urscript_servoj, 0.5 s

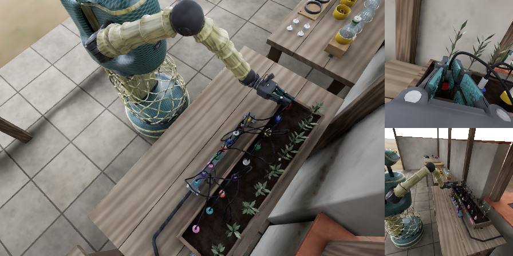R joints 125 -13 24 97 -151 -72 -24, 923 84 125, 100 -7 0, -7 -100 0, 11. Torso joints 512. Camera 931 -605 1100, -28 30 -91, 81 59 -5
servoj([2.1854, -0.2299, 0.4268, 1.7005, -2.6303, -1.2515, -0.4257])
rq_move(230)
set_torso([0.512])

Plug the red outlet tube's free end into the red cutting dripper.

servoj([2.1966, -0.2253, 0.4313, 1.7158, -2.6435, -1.2626, -0.4225])
rq_move(255)
set_torso([0.510])
